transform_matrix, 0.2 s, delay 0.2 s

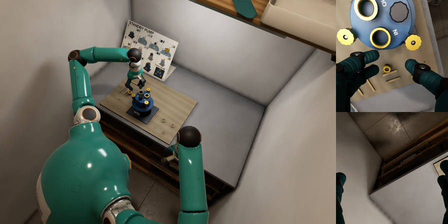R 325 -180 359, 0 0 -100, 0 100 0, 126, tips 0 -75 146, 12 74 147, -12 74 147. L 396 381 207, 0 -1 -100, -100 -7 0, 36, tips 0 27 145, 12 -26 147, -12 -26 147. Base. Camera 72 -377 1145, 36 45 -82, 87 -49 11
right matrix: -1.000 0.000 0.000 0.325 0.000 1.000 0.001 -0.180 0.000 0.001 -1.000 0.359; gripper: 0.126; thumb: 0.000 -0.075 0.146; index: 0.012 0.074 0.147; middle: -0.012 0.074 0.147
left matrix: 0.072 -0.997 0.000 0.396 -0.997 -0.072 -0.014 0.381 0.014 0.001 -1.000 0.207; gripper: 0.036; thumb: 0.000 0.027 0.145; index: 0.012 -0.026 0.147; middle: -0.012 -0.026 0.147
base: 0.000 0.000 0.000

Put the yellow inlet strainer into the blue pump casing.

right matrix: -1.000 0.000 0.000 0.325 0.000 1.000 0.000 -0.180 0.000 0.000 -1.000 0.358
left matrix: 0.140 -0.990 0.004 0.398 -0.990 -0.140 -0.008 0.456 0.009 -0.003 -1.000 0.119
